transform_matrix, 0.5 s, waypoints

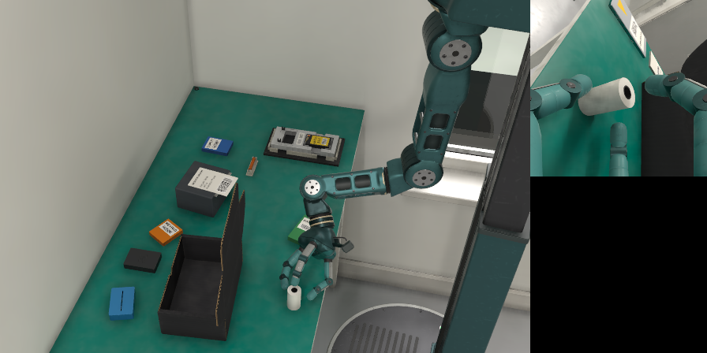R 302 283 52, 16 93 -34, 88 2 47, 59, tips 0 -38 153, 32 19 152, -33 19 153. Base. Camera 53 1259 1340, 23 -69 -68, -95 -32 0
matrix: -0.445 0.880 0.164 0.302 0.373 0.016 0.928 0.283 0.814 0.474 -0.336 0.052; gripper: 0.059; thumb: 0.000 -0.038 0.153; index: 0.032 0.019 0.152; middle: -0.033 0.019 0.153
base: 0.000 0.000 0.000

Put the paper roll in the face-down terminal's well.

matrix: -0.440 0.883 0.163 0.304 0.384 0.021 0.923 0.296 0.812 0.468 -0.349 0.044; gripper: 0.057; thumb: 0.000 -0.032 0.152; index: 0.038 0.022 0.152; middle: -0.028 0.017 0.152
base: 0.001 0.000 0.000
